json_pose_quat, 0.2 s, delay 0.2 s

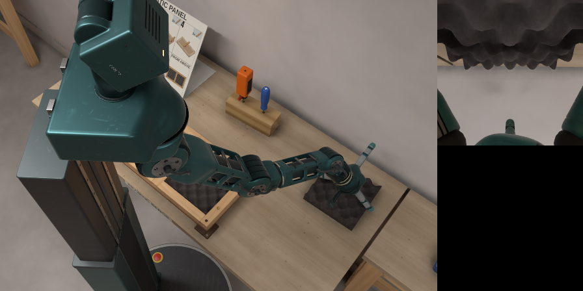R 624 266 57, 39 54 -74, -48 81 34, 148, tips 0 -115 131, 100 58 133, -99 57 134. Base. Camera 222 -482 1351, -3 55 -84, 100 5 0
{"arm": {"position": [0.624, 0.266, 0.057], "rotation": [0.267, -0.194, 0.913, 0.242], "gripper": 0.148, "thumb": [0.000, -0.115, 0.131], "index": [0.100, 0.058, 0.133], "middle": [-0.099, 0.057, 0.134]}, "base": [0.000, 0.000, 0.000]}

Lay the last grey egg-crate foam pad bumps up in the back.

{"arm": {"position": [0.624, 0.266, 0.056], "thumb": [0.000, -0.098, 0.145], "index": [0.092, 0.053, 0.141], "middle": [-0.099, 0.058, 0.133]}, "base": [0.000, 0.000, -0.001]}
